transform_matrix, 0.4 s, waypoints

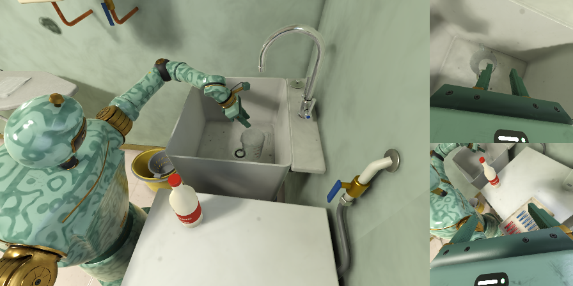R 356 -387 1170, 30 66 -69, 83 -54 -15, 110. L 642 372 848, 55 5 -83, 7 -100 -1, 38. Camera 634 -264 1447, -14 64 -75, 99 10 -10
right matrix: 0.465 0.831 0.305 0.356 0.526 -0.536 0.660 -0.387 0.712 -0.147 -0.686 1.170; gripper: 0.110
left matrix: 0.833 0.071 0.549 0.642 0.052 -0.997 0.051 0.372 0.551 -0.014 -0.835 0.848; gripper: 0.038

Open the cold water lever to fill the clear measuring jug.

right matrix: 0.465 0.831 0.305 0.356 0.525 -0.536 0.661 -0.387 0.713 -0.147 -0.686 1.170
left matrix: 0.736 0.046 0.676 0.688 0.010 -0.998 0.057 0.338 0.677 -0.036 -0.735 0.929; gripper: 0.032
